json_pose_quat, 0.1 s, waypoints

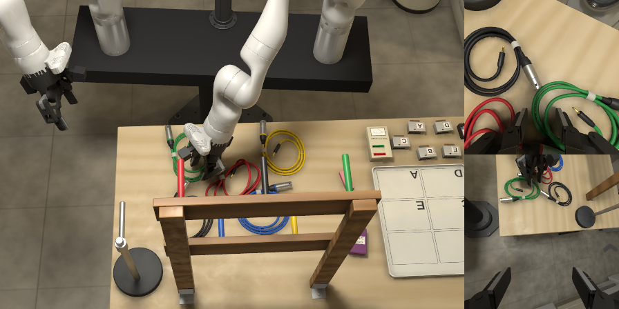R 478 -347 1028, 28 30 -91, 96 -3 29, 85. L 517 -37 837, 20 -28 -94, -81 -59 0, 43. Camera 1172 37 2215, -45 0 -89, -3 100 2
{"right": {"position": [0.478, -0.347, 1.028], "rotation": [0.004, -0.686, -0.696, -0.210], "gripper": 0.085}, "left": {"position": [0.517, -0.037, 0.837], "rotation": [0.080, 0.877, -0.447, 0.156], "gripper": 0.043}}

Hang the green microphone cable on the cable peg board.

{"left": {"position": [0.515, -0.037, 0.829], "rotation": [0.078, 0.878, -0.447, 0.152]}}
